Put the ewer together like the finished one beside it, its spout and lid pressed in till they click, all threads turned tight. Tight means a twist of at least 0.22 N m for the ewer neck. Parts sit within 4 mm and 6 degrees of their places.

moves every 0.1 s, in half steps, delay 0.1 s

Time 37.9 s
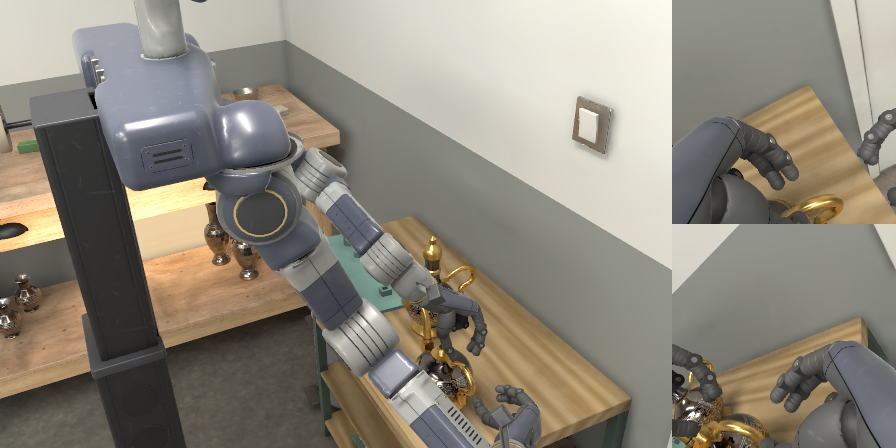C528 R556703462465526590593501536030t515524625i524569626m506569625r490540566l478539560e501658453 L547692484511598481408502460026t515474624i524433626m506433625r490460566l478461559e486638555

L464456564503488503500t500514500i500486500m500486500e482502549
L454480584503484503500e467512558
L450496590502484504500e457516560
L450500590502484505500t500502500e449516559
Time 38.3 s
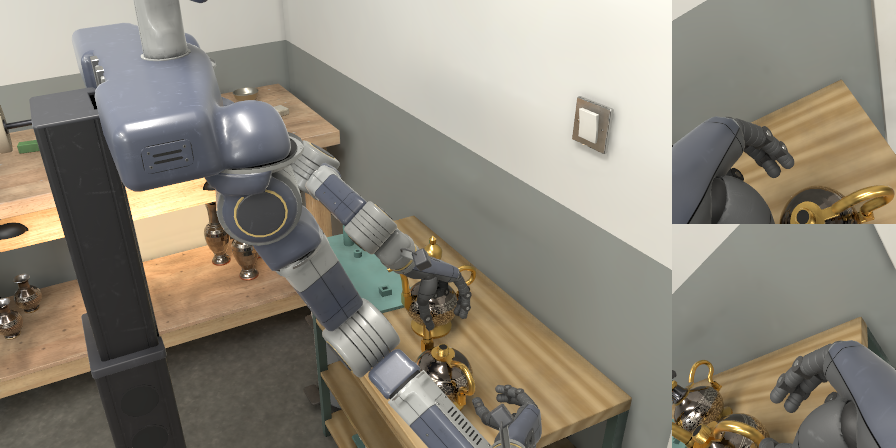C528 R556703462465526590593501536030t515524625i524569626m506569625r490540566l478539560e501658453 L540684498511598483412501452054t515487624i524419626m506418626r490460566l478461559e483638565

L452502589504484505500e446512556
L452502589504484505500e443510555
L450502590504484505500e441506554
L450502590504484505500e440502552
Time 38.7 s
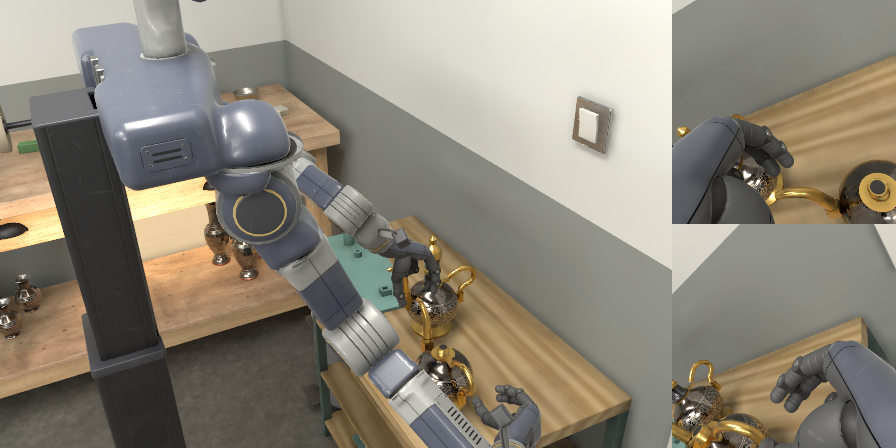C528 R556703462465526590593501536030t515524625i524569626m506569625r490540566l478539560e501658452 L530684518509599487419500442056t515489624i524418626m506418626r490460566l478461559e471641578

L452500589504482505500e437498551
L452500589504482505500e437492550
L452500589504484505500e432486549
L452500589504484505500e431482547
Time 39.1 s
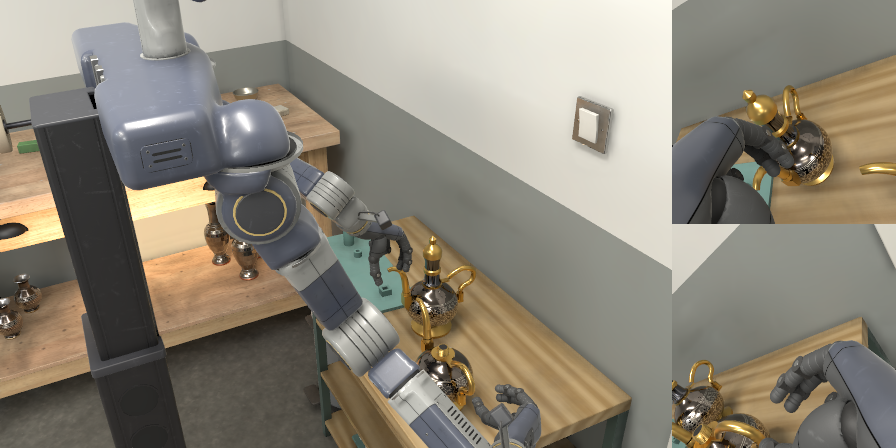C528 R556703462465526590593501536030t515524625i524569626m506569625r490540566l478539560e501658453 L519685538508599490427499432056t515489624i524418626m506418626r490460566l478461559e456641589

L452500589504484505500e430476544
L452500589504484505500e428472540
L453500588503484503500e426468536
L453500588503482503500e426466530
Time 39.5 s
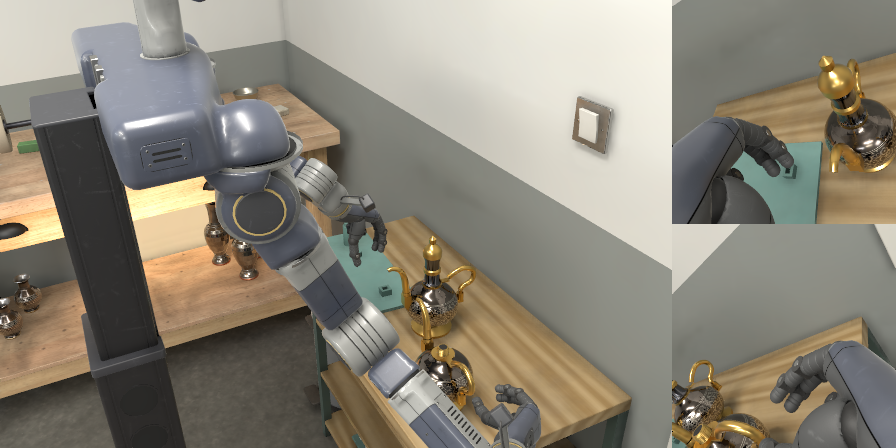C528 R556703462465526590593501536030t515524625i524569626m506569625r490540566l478539560e501658452 L509685557506600494436499423056t515489624i524418626m506418626r490460566l478461559e440636599

L452500589502482505500e426464526
L451500587502484505500e426460521
L453500586504484505500e428460516
L453500588504484505500e432462508
